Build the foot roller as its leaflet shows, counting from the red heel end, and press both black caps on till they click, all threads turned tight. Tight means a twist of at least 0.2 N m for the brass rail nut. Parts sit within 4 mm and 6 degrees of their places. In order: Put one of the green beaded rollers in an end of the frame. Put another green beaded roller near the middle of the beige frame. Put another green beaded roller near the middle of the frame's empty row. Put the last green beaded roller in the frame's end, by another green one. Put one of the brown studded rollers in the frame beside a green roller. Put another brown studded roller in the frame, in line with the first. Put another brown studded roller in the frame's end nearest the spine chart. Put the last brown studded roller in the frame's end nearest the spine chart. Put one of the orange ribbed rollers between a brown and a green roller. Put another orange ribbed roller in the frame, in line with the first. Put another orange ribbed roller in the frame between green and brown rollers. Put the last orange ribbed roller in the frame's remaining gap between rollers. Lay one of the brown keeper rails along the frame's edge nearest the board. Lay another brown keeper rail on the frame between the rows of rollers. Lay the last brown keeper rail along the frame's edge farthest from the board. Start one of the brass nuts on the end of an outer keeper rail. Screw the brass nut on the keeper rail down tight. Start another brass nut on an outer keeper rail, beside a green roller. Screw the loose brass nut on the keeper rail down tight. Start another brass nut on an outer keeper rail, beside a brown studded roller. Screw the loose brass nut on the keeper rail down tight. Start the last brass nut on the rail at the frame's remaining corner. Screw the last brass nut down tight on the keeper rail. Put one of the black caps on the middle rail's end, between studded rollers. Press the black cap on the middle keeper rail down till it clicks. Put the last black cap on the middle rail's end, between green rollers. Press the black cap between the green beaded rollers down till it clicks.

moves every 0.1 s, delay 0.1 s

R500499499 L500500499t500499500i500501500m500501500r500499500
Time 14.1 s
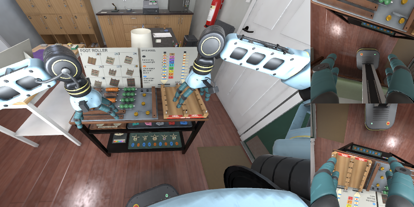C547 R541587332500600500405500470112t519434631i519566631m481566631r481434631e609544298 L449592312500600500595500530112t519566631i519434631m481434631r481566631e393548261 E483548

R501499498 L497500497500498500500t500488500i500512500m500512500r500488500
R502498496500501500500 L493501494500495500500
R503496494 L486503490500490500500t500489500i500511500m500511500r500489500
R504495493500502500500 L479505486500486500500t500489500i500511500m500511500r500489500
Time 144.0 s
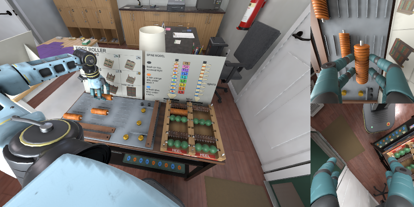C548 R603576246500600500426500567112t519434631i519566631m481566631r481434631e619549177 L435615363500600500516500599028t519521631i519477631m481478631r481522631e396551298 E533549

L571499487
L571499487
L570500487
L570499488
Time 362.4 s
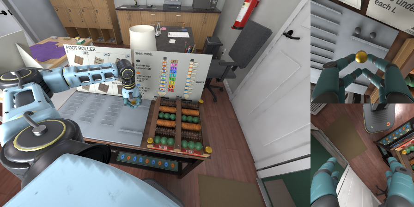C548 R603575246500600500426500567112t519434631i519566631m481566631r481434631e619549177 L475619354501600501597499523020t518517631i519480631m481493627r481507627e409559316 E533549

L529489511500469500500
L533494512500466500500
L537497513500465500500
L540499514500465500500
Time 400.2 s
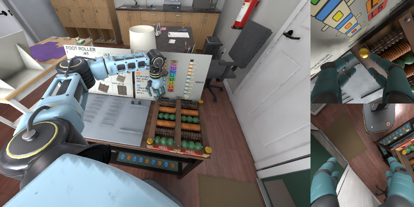C548 R603576246500600500426500567112t519434631i519566631m481566631r481434631e618549176 L502617367500600500576500435033t519525631i519475631m481477631r481524631e433559332 E533549

L471497501500447500500
L470499500500444500500m500499500
L471500500500443500500
L473501500500442500500
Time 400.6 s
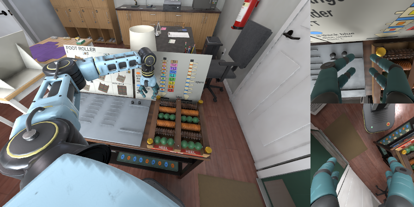C548 R603576246500600500426500567112t519434631i519566631m481566631r481434631e619549176 L491616368501600500600499502033t519525631i519475631m481476631r481525631e426559328 E533549

L476503500500443501500
L479505500500445501500e487499493
L481512500500455501500e491499495
L481521500500472500500
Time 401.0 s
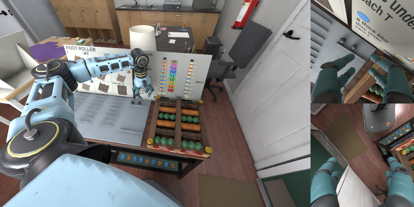C548 R603575246500600500426500567112t519434631i519566631m481566631r481434631e619549176 L485618368500600501584499554033t519525631i519475631m481476631r481525631e420559326 E533549

L484525500
L489523499
L495515499
L498508499
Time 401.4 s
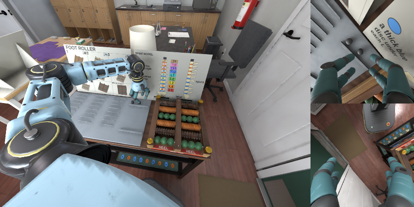C548 R603575246500600500426500567112t519434631i519566631m481566631r481434631e619549177 L481625368500600500577499563033t519525631i519475631m481476631r481525631e418560324 E533549

L499503499
hold
hold
hold
hold
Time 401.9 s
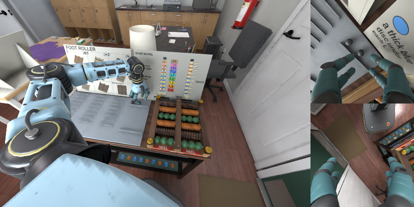C548 R603575246500600500426500567112t519434631i519566631m481566631r481434631e619549177 L481626368500600501577499563033t519525631i519475631m481476631r481525631e418560324 E533549

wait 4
L500500500501495500500t500498499i500504499m500504499r500496499
L500500500503488499500t500492498i500513497m500512497r500488497
L499501501504476499500t500497500i500506499m500506499r500494499
L498501501505467498500t500491498i500514496m500513496r500487496
L498501501505459498500t500503502i500494502m500494502r500505502
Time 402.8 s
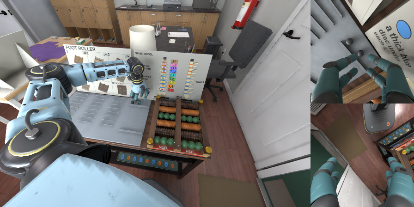C548 R603575246500600500426500567112t519434631i519566631m481566631r481434631e619549177 L481626369501600504565497576020t519520630i519483630m481483629r481517629e417560323 E533549

L498501500505455497500t500504501i500493502m500493502
L498501499504454496500
L497501498504453495500
L497501498504453494500r500502500
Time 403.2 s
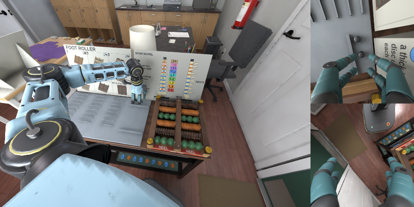C548 R603575246500600500426500567112t519434631i519566631m481566631r481434631e619549177 L480627369501600510519490598027t519522631i519479631m481479631r481521631e415561322 E533549

L497501499504453494500
L498501501504453493500
L498502503504453493500
L498502506504453492500
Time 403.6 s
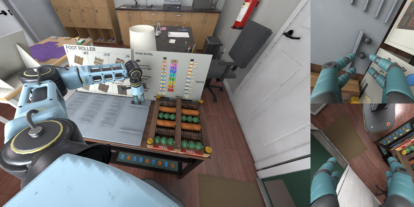C548 R603575246500600500426500567112t519434631i519566631m481566631r481434631e619549177 L479627369502599515464487592029t519523631i519478631m481478631r481522631e414561321 E533549

L499502508504453491500e499498500
L499502508504454490500
L499501508504454490500
L499501505502456490500
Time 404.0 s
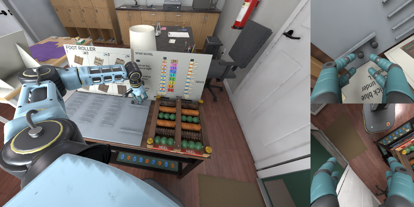C548 R603575246500600500426500567112t519434631i519566631m481566631r481434631e619549177 L479628372502598521416490553029t519523631i519478631m481478631r481522631e414561321 E533549

L499502504501460491500
L499505503500469493500
L499509503500478495500
L499511502500488497500
